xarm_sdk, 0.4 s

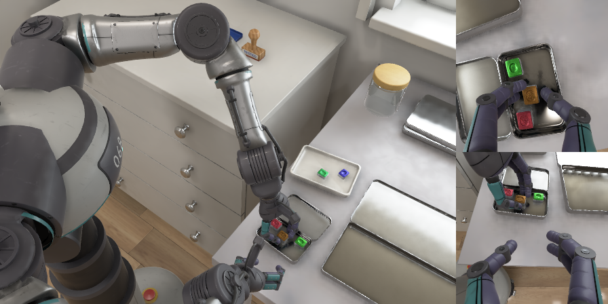R 326 -100 55, 53 47 -70, 76 -64 14, 30, tips 0 -21 96, 8 20 97, -8 20 97. L 377 -24 17, 26 -30 -92, -90 -41 -12, 17, tips 0 15 96, 8 -11 96, -8 -17 97. Camera 228 -396 713, 8 64 -76, 99 -13 0
right.set_servo_cartesian([326.5, -99.5, 55.3, 168.4, -44.0, 58.1])
right.set_gripper_position(308)
right.move_thumb(0.0, -21.2, 96.0)
right.move_index(7.6, 20.2, 97.0)
right.move_middle(-7.6, 20.2, 97.0)
left.set_servo_cartesian([376.9, -23.8, 17.2, -172.5, -22.0, -68.3])
left.set_gripper_position(179)
left.move_thumb(0.0, 14.6, 96.1)
left.move_index(7.6, -11.0, 95.5)
left.move_middle(-7.6, -17.3, 97.0)

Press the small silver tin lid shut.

right.set_servo_cartesian([332.2, -84.0, 49.1, 168.4, -44.0, 58.1])
right.set_gripper_position(306)
right.move_thumb(0.0, -20.7, 96.0)
right.move_index(7.6, 20.5, 97.1)
right.move_middle(-7.6, 20.5, 97.1)
left.set_servo_cartesian([407.7, -0.5, 40.4, -175.5, -23.3, -60.4])
left.set_gripper_position(244)
left.move_thumb(0.0, 18.8, 96.1)
left.move_index(7.6, -17.7, 97.0)
left.move_middle(-7.6, -18.3, 96.9)
